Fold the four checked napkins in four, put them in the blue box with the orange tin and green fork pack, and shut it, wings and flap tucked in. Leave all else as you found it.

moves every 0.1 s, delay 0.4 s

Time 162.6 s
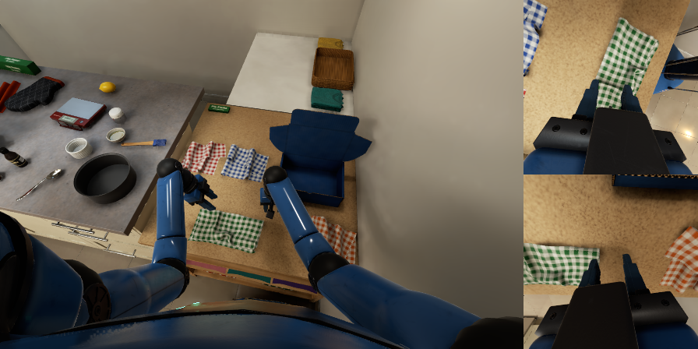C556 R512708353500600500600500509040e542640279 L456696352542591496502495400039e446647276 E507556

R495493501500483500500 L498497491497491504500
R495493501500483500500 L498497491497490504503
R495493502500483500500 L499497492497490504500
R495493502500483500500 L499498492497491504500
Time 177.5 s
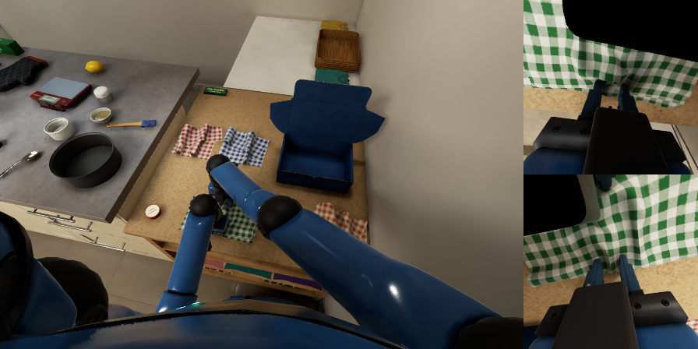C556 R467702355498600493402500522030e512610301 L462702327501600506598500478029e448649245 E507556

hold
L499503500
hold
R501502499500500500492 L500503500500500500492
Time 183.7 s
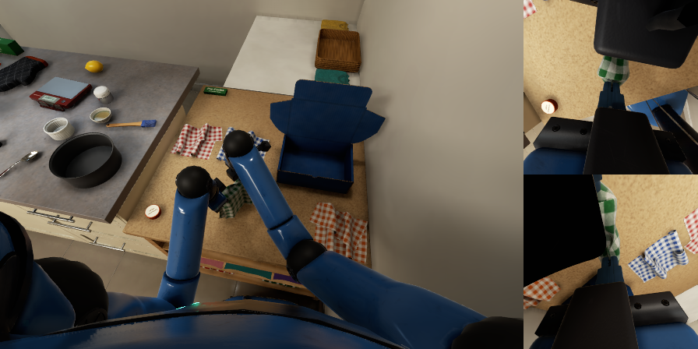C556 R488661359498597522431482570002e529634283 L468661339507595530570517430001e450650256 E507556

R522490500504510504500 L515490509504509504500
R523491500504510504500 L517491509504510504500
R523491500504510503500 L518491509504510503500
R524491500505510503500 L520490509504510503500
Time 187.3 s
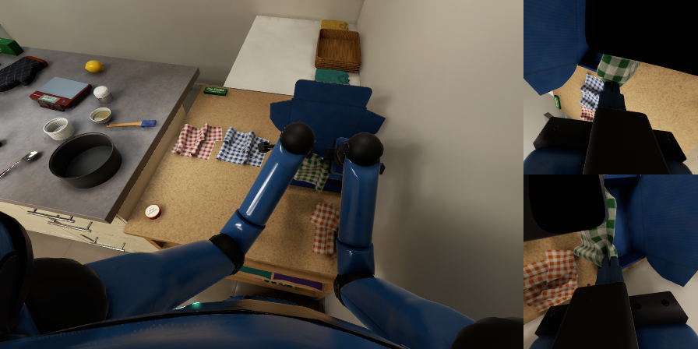C556 R556643363499586551520450584002e557644272 L529644369512587548479549416001e480637289 E507556

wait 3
R500500500 L500500500
R500503501499501500500 L500503500
R499507502498501500500 L499506501499500501500
R499512503498500501500 L498511504498500501500
R499515505497500501500 L498514506497500500500
R499518508496500501500 L498517507496501500500
R499518510495500501500 L498517509496501501500
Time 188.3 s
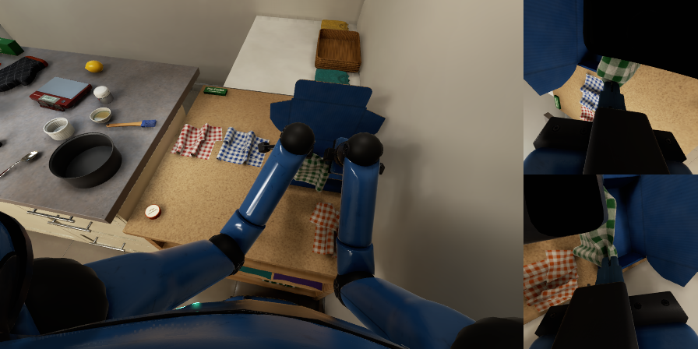C556 R556644363500586550521451584002e557644272 L529645369511587548479549415001e479637289 E507556

R500514511495500500500 L499513511496500501500
R501508512496501500500 L501508511496500500500
R502505513 L502504513498500500500
R502502515500500500500 L501502514
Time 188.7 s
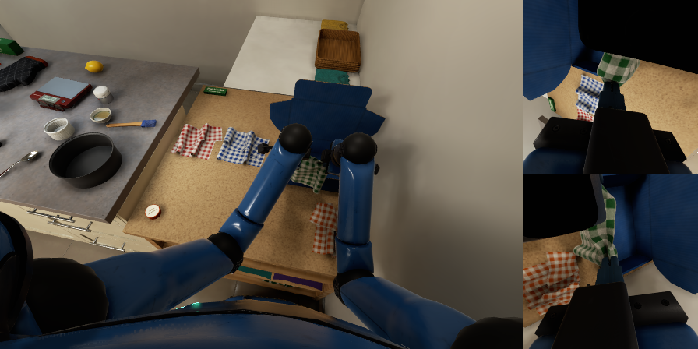C556 R556652366498589546521456587002e557643274 L528651372511590543478545413001e479636291 E507556

R502501516 L502501516
R503501517501500500500 L502501517501500500500
R504501519 L503500519
R504500520 L503500520
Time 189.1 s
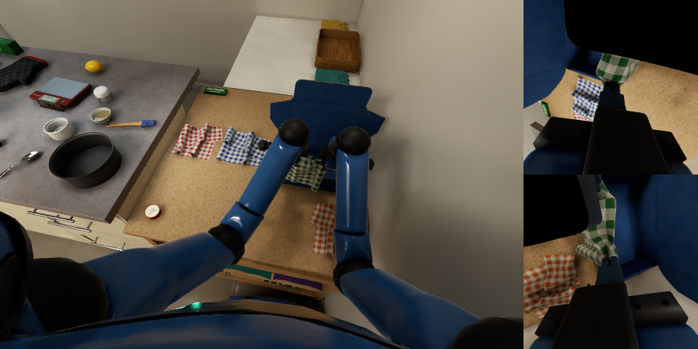C556 R556655372498591541522460589002e557641279 L528655377511591539478540411001e480633295 E507556

R505500521 L504500522501500500500
R505500521501500500500 L505500522
R505500521 L505500521
R505500518 L504499518
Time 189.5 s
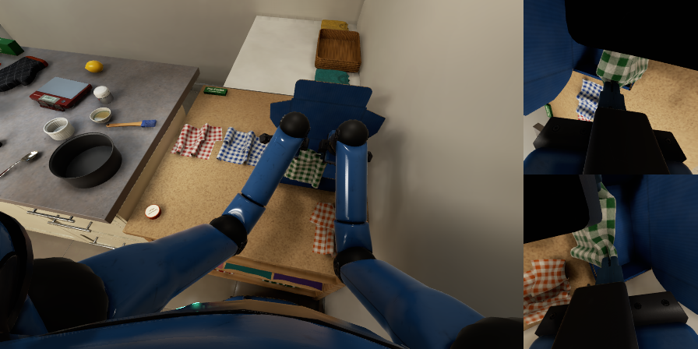C556 R558656380498591542522460589002e558638285 L530656385511591540478541411001e482629301 E507556

R503499513 L503499514
R502499509 L502499509
hold
L500499501
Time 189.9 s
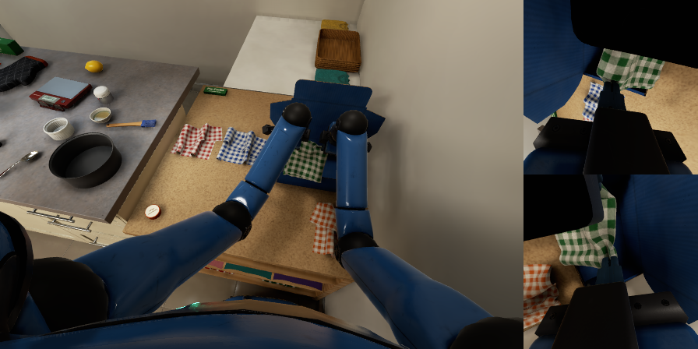C556 R560656390498591542522459589002e559634292 L532656395510591540478542412001e484623307 E507556

hold
hold
hold
hold
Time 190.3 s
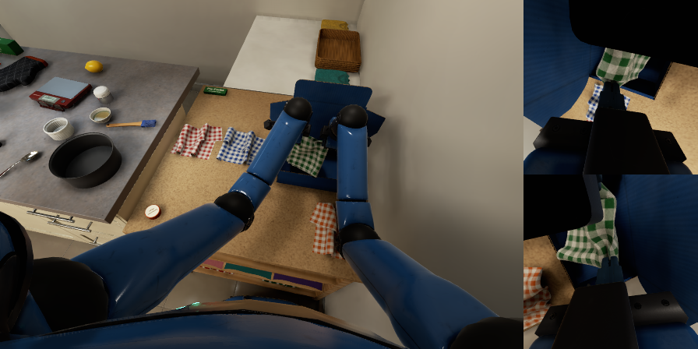C556 R560656393498590543522459588002e559632293 L533656398511591540478542412001e485621309 E507556

R500500500
R500504500e500505500 L499505499e500506499
R500512500e500513500 L499512499e500514499
R500520500e500520499 L500520500e500520499
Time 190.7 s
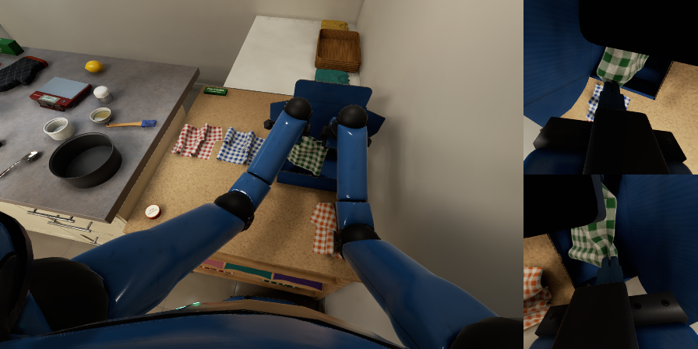C556 R560656393498590543522459588002e559632293 L533656399511591540478542412001e485621309 E507556

R501525500e500522498 L500524501e500522499
R501525500e500522498 L500525500e500522499
R500522500e500521499 L500523500e500521499
R500519499e500521499 L500520499e500521499
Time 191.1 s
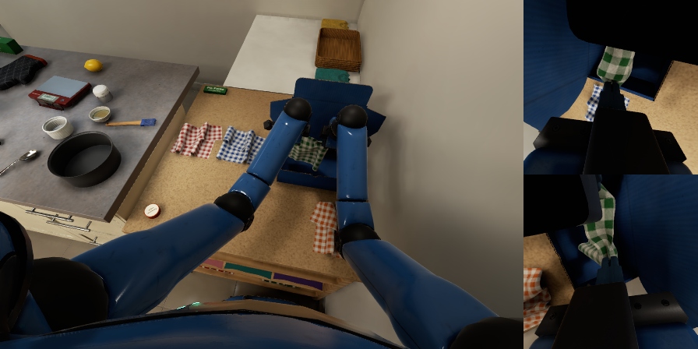C556 R560656393498590543522459588002e559634294 L533656398511591541478542412001e485623309 E507556

R500519499e500521500 L499519499e500521499
R500519500e500520500 L500519500e500521500
R500517500e500520501 L500517500e500520500
R500511500e500516502 L500510500e500517501
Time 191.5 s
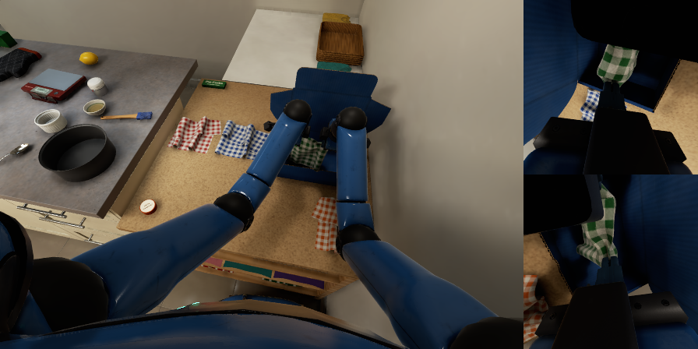C556 R560658393498590543522459588002e559634293 L533658398511591540478542412001e485623309 E507556

hold
hold
R500499499
hold
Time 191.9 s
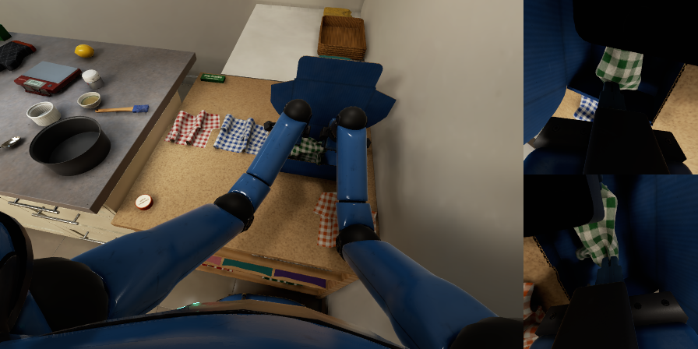C556 R560657393498590543522459588002e559633293 L533657398511591540478542412001e485622309 E507556

hold
hold
R500499500 L500499500
R500493500e500494499 L499494500e499494499
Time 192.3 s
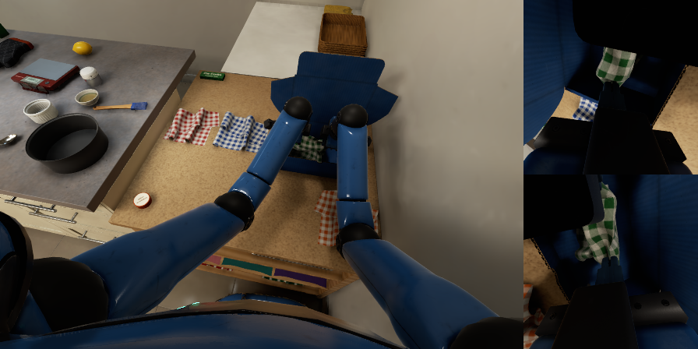C556 R561656393498590543522459588002e559632294 L533655399511591540478542412001e485621309 E507556

R500485499e500485499 L499486499e499486499
R500478499e500480500 L500478499e500480499
R500474499e500479501 L500474499e501479501
R500477500e500480501 L500476500e500480500
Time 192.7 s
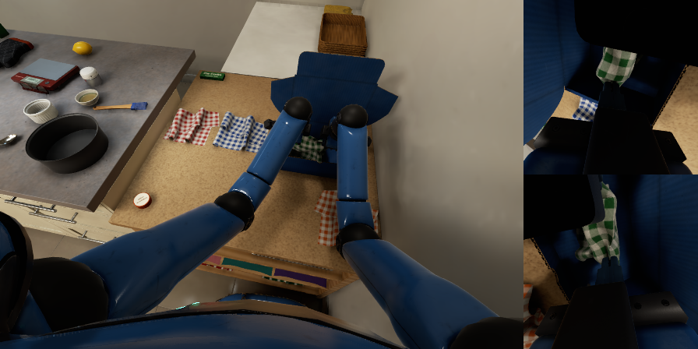C556 R560656393498590543522459588002e559631294 L533655398511591540478542412001e485621309 E507556

R500480500e500481500 L500479500e500481500
R500482500e500481499 L500482500e500481500
R500481500e500481499 L500482500e500481499
R500481500e500481499 L499481500e500481499
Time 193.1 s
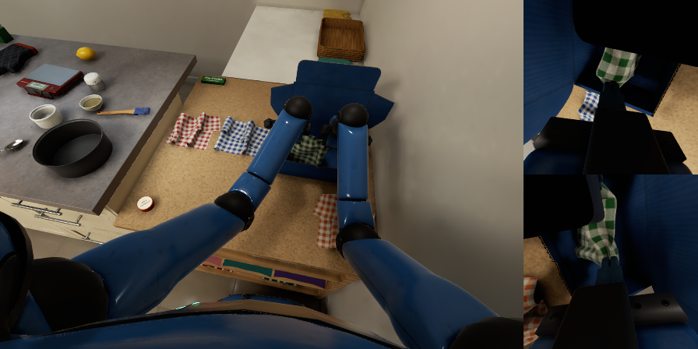C556 R561654393498590543522459588002e559631294 L533654398511591541478542412001e485620309 E507556

R500482500e500481499 L499482500e499481499
R500487499e500482497 L500487500e499482498
hold
R501499500 L500499499
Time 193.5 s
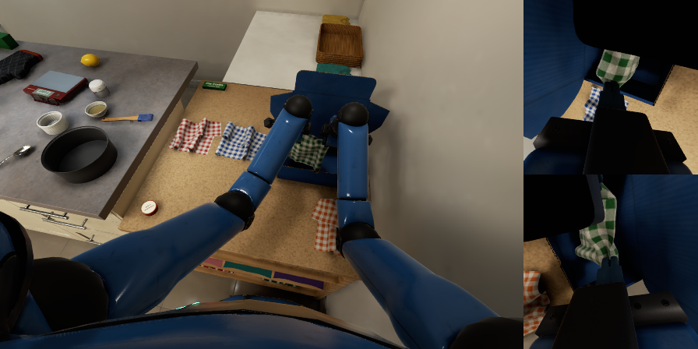C556 R560654393498590543522459588002e559631294 L533654398511591540478542412001e485620309 E507556

hold
hold
hold
hold
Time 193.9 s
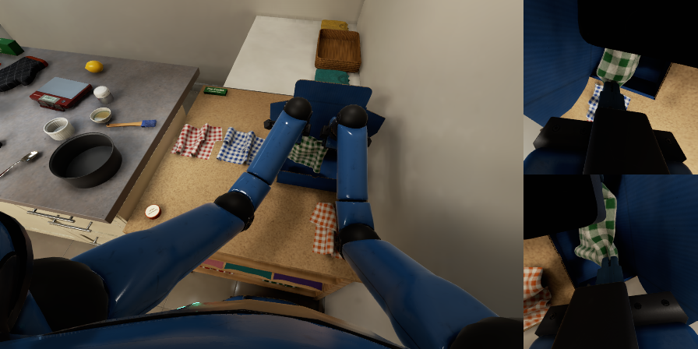C556 R560657393498590543522459588002e559633294 L533656399511591540478542412001e485622309 E507556

hold
hold
R499497498 L499497498501500500500
R499493495501500500500 L499493496
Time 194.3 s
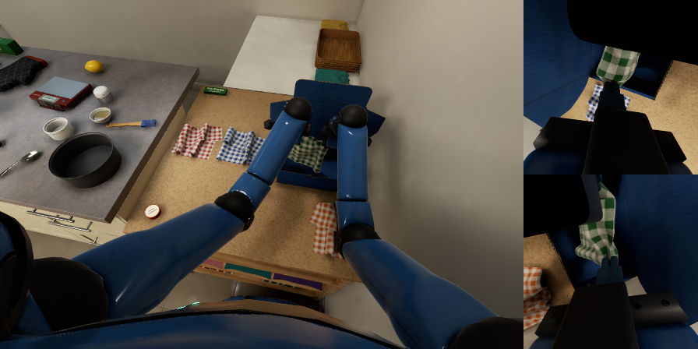C556 R561656393498590543522459588002e559632294 L533656398511591540478542412001e485621309 E507556

R499488492502500499500 L498488493501500500500
R498483489502500499500 L497484489502500500500
R497481485502500500500 L497482485502500500500
R496482483502500500500 L496482483502500500500
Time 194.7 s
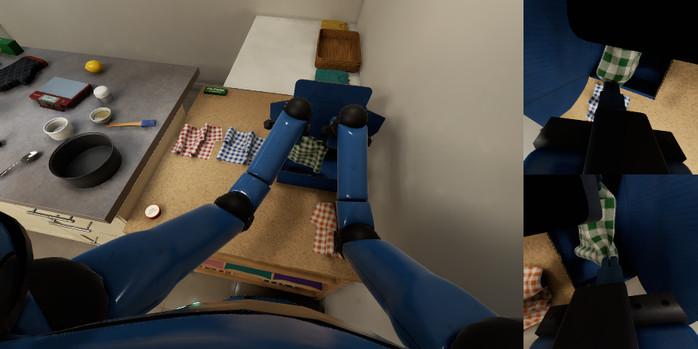C556 R560655392498590543522459588002e559633293 L532655398511590541478543412001e485622308 E507556

R496486482502500499500 L496486482502500500500
R496490481502500499500 L497489481502500500500
R496493480502500500500 L496493480502500500500
R496495478 L495495479
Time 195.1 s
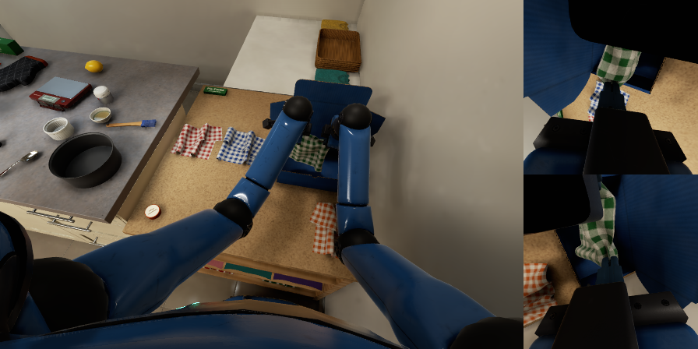C556 R559648387498589546521455587002e558635290 L531648393511589544479545413001e484626304 E507556

R496496477501501500500 L496496477501500500500
R496497477 L496497476501500500500
R496498477501500500500 L495498478501500500500
R496498480 L496499481
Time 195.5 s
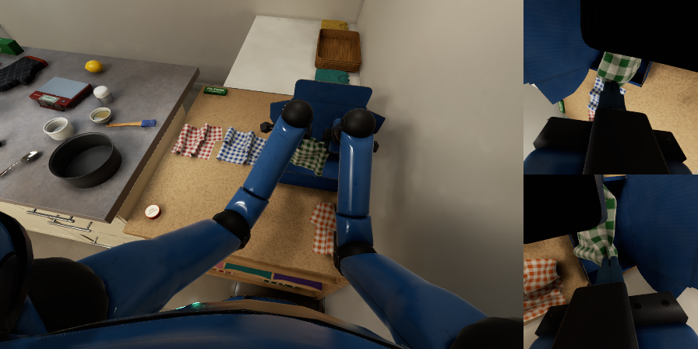C556 R557644378499587549521452585002e557639283 L530644384512588547479548415001e482631298 E507556

R497499486501500499500 L497500485501500501500
R498500491 L498500490
R499500495500500500500 L499500496
hold
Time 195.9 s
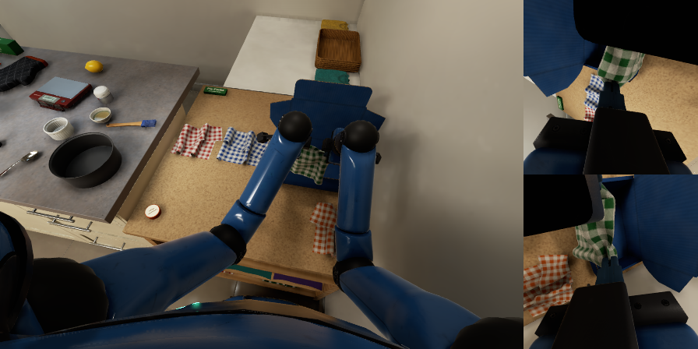C556 R556643368499586551521451584002e557643276 L528642374512587548479550416001e480635292 E507556

L500500500
hold
hold
hold
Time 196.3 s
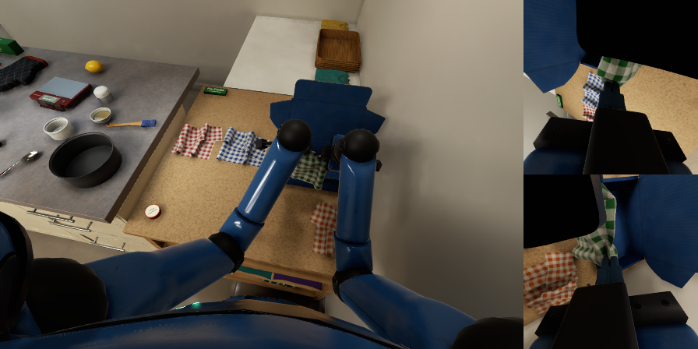C556 R555642365500586551521450584002e556643273 L527642370511587549479550416001e479637290 E507556

R500501500 L500500500
R500505500e500505500 L500505500e499505500
R500512500e500513500 L500512500e499513500
R500519500e500519500 L499520500e499520499
R500525500e500522497 L500525500e498522498
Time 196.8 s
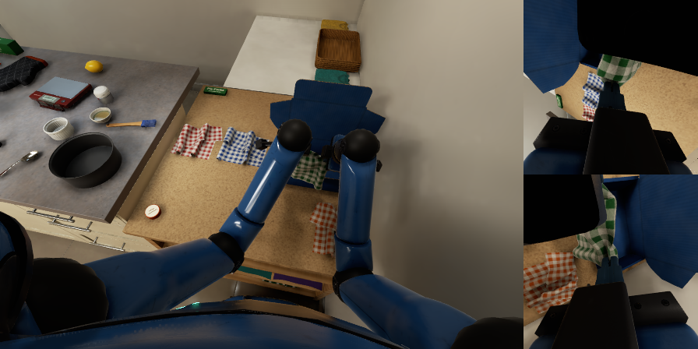C556 R555643365499586551521450584002e556643273 L527642370511587549479550416001e479636290 E507556

R500525500e500522497 L500525500e498522498
R500521500e500521499 L500520500e499521500
R500520499e500520500 L500520499e500521500
R500519500e500520500 L500519500e500520500
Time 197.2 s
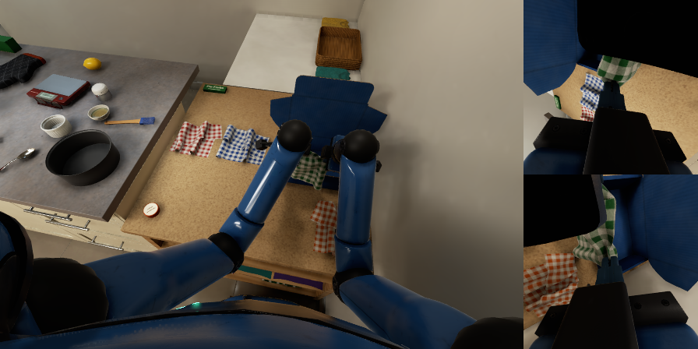C556 R555643365499586551521450584002e556645273 L527643370511587549479550416001e479638290 E507556

R500519500e500520501 L500519500e500520500
R500516500e500519502 L499516500e500519501
R500511500e500517504 L499511500e501517502
L500504500
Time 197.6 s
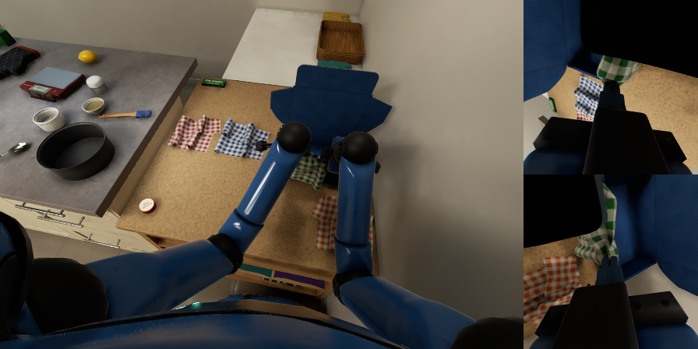C556 R555645365499586551521450584002e556645272 L527644370511587549479550416001e479638289 E507556

hold
hold
hold
hold
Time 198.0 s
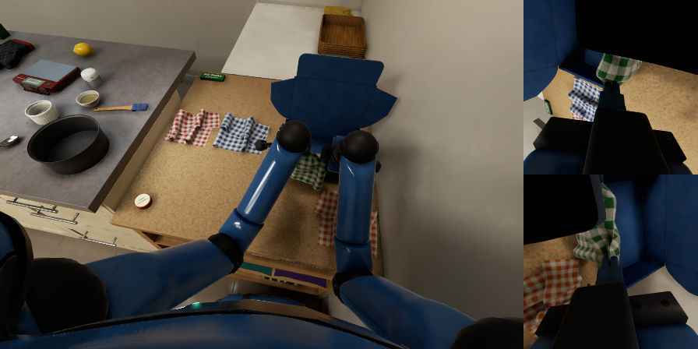C556 R555643365499586551521450584002e556643274 L527642370512587549479550416001e479637290 E507556

hold
hold
R502500502 L501500502
R503501505499500500500 L502500505499500500500
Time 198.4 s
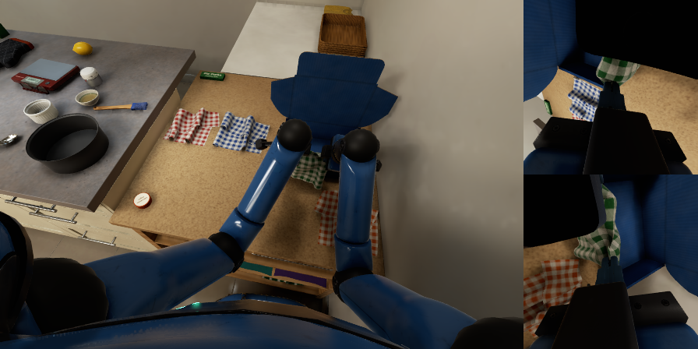C556 R555643365499586551521450584002e556643274 L527642370511587549479550416001e479636290 E507556

R504502510 L503501510
R505503514498500500500 L505502514498500500500
R506503517497500501500 L506504517497500500500
R507504518497500501500 L506505518497500500500
R507505518498500500500 L506505518498500500500
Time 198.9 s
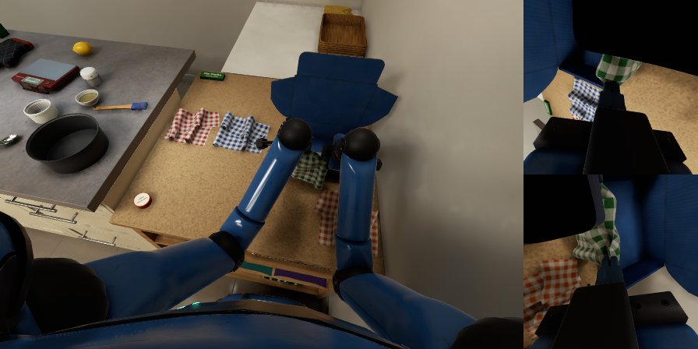C556 R556643367499586550521451585002e557643276 L528643372511587548479549416001e480635292 E507556

R506506518498500500500 L505505518498500500500
R504507518 L504507518498500500500
R504507518499500500500 L503508518
R504509518499501500500 L503509518499500500500
